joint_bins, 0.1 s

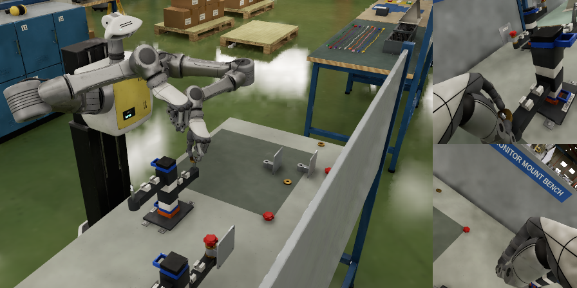R joints 102 88 -70 128 88 -80 66, 565 -281 355, 0 0 -100, 100 1 0, 0, tips 17 43 132, 18 56 135, 7 48 73, -11 45 65. L joints 86 36 -80 130 48 -69 98, 499 -120 138, -10 -23 -97, -89 45 -2, 9, tips 18 -38 121, 18 -77 122, 7 -49 68, -11 -47 60. Torso joints 617. Base. Camera 1229 -1190 940, -44 75 -50, 86 51 1

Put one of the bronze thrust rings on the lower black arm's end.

128 128 128 128 128 128 128 0 128 128 128 128 128 128 128 128 128 128 128 128 128 127 125 127 125 130 129 0 128 128 128 128 128 128 128 128 128 128 128 128 128 128 128 128
